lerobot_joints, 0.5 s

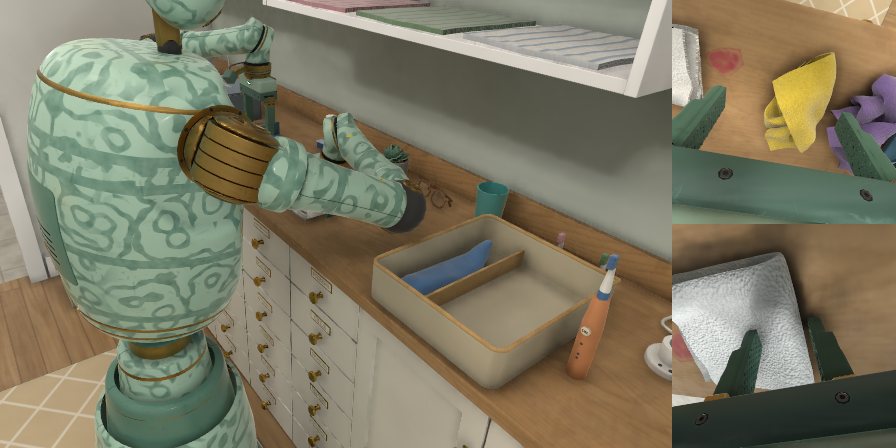R joints 73 12 -77 97 -143 101 47, 438 55 21, -1 28 -96, 3 -96 -28, 44. L joints 93 67 -72 126 140 -127 102, 401 295 162, 0 0 -100, 1 100 0, 100. Torso joints 276. Base. Camera -200 -855 600, 52 70 -49, 81 -58 3
{"right_j1.pos": 73.5, "right_j2.pos": 12.1, "right_j3.pos": -77.1, "right_j4.pos": 97.1, "right_j5.pos": -143.1, "right_j6.pos": 100.6, "right_j7.pos": 47.3, "right_grip.pos": 40, "left_j1.pos": 93.2, "left_j2.pos": 67.5, "left_j3.pos": -71.7, "left_j4.pos": 125.6, "left_j5.pos": 139.7, "left_j6.pos": -126.5, "left_j7.pos": 102.5, "left_grip.pos": 91, "t1.pos": 275.7, "forward.pos": 0.0, "left.pos": 0.0, "turn_left.pos": 0.0}

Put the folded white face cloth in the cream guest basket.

{"right_j1.pos": 73.6, "right_j2.pos": 11.5, "right_j3.pos": -77.1, "right_j4.pos": 96.5, "right_j5.pos": -143.1, "right_j6.pos": 100.6, "right_j7.pos": 47.4, "right_grip.pos": 26, "left_j1.pos": 93.2, "left_j2.pos": 67.5, "left_j3.pos": -71.7, "left_j4.pos": 125.6, "left_j5.pos": 139.7, "left_j6.pos": -126.5, "left_j7.pos": 102.4, "left_grip.pos": 91, "t1.pos": 275.7, "forward.pos": 0.0, "left.pos": 0.0, "turn_left.pos": 0.0}
